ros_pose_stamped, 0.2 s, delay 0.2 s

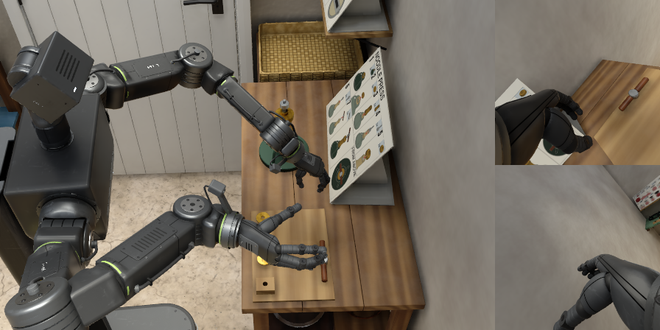R 525 -303 626, 96 27 -4, 27 -96 2, 81, tips 13 -10 103, 18 89 104, 3 90 105, -11 90 102, -24 88 86. L 615 145 170, -1 0 -100, -96 27 1, 37, tips 13 -15 105, 20 -64 106, 5 -64 105, -8 -34 56, -18 -33 50. Base. Camera 410 -873 1473, 2 65 -76, 100 -8 -4
right_pose: {position: {x: 0.5252, y: -0.3029, z: 0.6256}, orientation: {x: -0.714, y: -0.106, z: -0.686, w: 0.089}}
right_gripper: {position: 0.0806}
right_thumb: {thumb_x: 0.0125, thumb_y: -0.0104, thumb_z: 0.1033}
right_index: {index_x: 0.0178, index_y: 0.0890, index_z: 0.1043}
right_middle: {middle_x: 0.0033, middle_y: 0.0896, middle_z: 0.1053}
right_ring: {ring_x: -0.0106, ring_y: 0.0899, ring_z: 0.1022}
right_little: {little_x: -0.0237, little_y: 0.0879, little_z: 0.0858}
left_pose: {position: {x: 0.6149, y: 0.1454, z: 0.1702}, orientation: {x: 0.602, y: -0.798, z: -0.002, w: 0.003}}
left_gripper: {position: 0.0365}
left_thumb: {thumb_x: 0.0129, thumb_y: -0.0149, thumb_z: 0.1045}
left_index: {index_x: 0.0198, index_y: -0.0640, index_z: 0.1057}
left_middle: {middle_x: 0.0049, middle_y: -0.0641, middle_z: 0.1054}
left_ring: {ring_x: -0.0082, ring_y: -0.0338, ring_z: 0.0558}
left_little: {little_x: -0.0179, little_y: -0.0330, little_z: 0.0503}
base: {forward: 0.0000, left: 0.0000, turn_left: 0.000}

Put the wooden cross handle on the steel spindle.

right_pose: {position: {x: 0.5251, y: -0.3035, z: 0.6255}, orientation: {x: -0.714, y: -0.106, z: -0.686, w: 0.089}}
left_pose: {position: {x: 0.6297, y: 0.0453, z: 0.1151}, orientation: {x: 0.622, y: -0.783, z: 0.001, w: -0.001}}
left_gripper: {position: 0.0367}
left_thumb: {thumb_x: 0.0130, thumb_y: -0.0147, thumb_z: 0.1045}
left_index: {index_x: 0.0198, index_y: -0.0639, index_z: 0.1058}
left_middle: {middle_x: 0.0049, middle_y: -0.0642, middle_z: 0.1054}
left_ring: {ring_x: -0.0082, ring_y: -0.0338, ring_z: 0.0559}
left_little: {little_x: -0.0176, little_y: -0.0330, little_z: 0.0499}
base: {forward: -0.0001, left: 0.0001, turn_left: 0.000}
